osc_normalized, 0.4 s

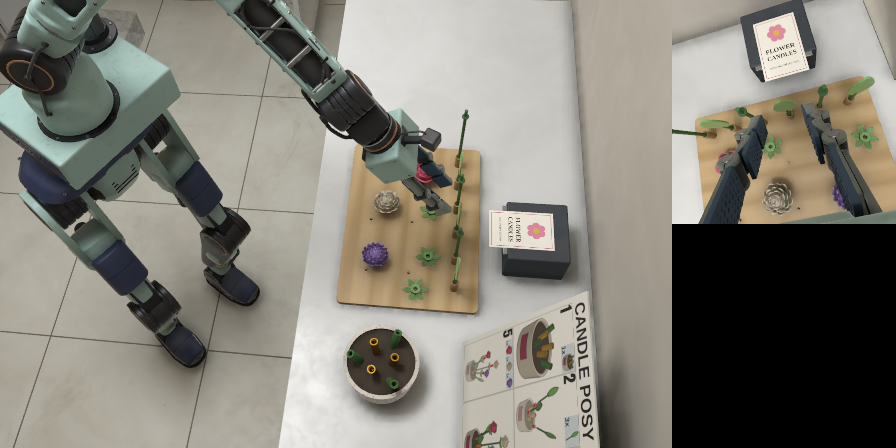R 624 275 170, 45 29 -84, 53 -85 -1, 44. Camera 916 -268 1162, -35 34 -87, 78 62 -7

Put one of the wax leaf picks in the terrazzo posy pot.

[0.090, 0.058, -0.211, -0.013, -0.003, -0.015, 0.37]
